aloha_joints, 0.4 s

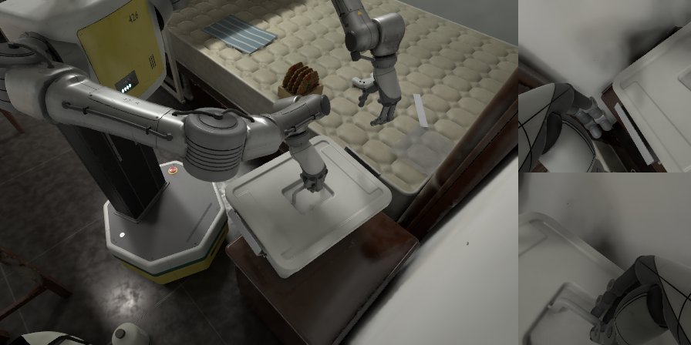R joints 86 16 -93 77 -124 84 -63, 619 54 255, -1 0 -100, 85 -52 -1, 7, tips 16 37 135, 26 60 136, 7 61 135, -11 47 60. L joints 94 62 -107 92 101 -42 14, 712 296 372, -23 12 -97, -82 50 26, 53, tips 13 -16 134, 26 -86 135, 7 -85 135, -11 -44 71. Torso joints 621. Base. Camera 689 -494 993, -24 56 -79, 91 41 1
[1.634, 1.088, -1.861, 1.605, 1.759, -0.733, 0.236, 0.51, 0.013, -0.016, 0.134, 0.026, -0.086, 0.135, 0.007, -0.085, 0.135, -0.011, -0.044, 0.071, 1.509, 0.274, -1.618, 1.336, -2.160, 1.472, -1.103, 0.07, 0.016, 0.037, 0.135, 0.026, 0.060, 0.136, 0.007, 0.061, 0.135, -0.011, 0.047, 0.060, 0.621, 0.000, 0.000, 0.000]

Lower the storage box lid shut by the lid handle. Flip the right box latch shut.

[1.572, 1.102, -1.855, 1.617, 1.684, -0.586, 0.275, 0.51, 0.013, -0.016, 0.134, 0.026, -0.085, 0.135, 0.007, -0.085, 0.135, -0.011, -0.044, 0.071, 1.495, 0.262, -1.586, 1.375, -2.103, 1.483, -1.085, 0.25, 0.015, 0.029, 0.134, 0.025, 0.072, 0.135, 0.007, 0.071, 0.135, -0.011, 0.044, 0.067, 0.621, 0.000, 0.000, 0.000]
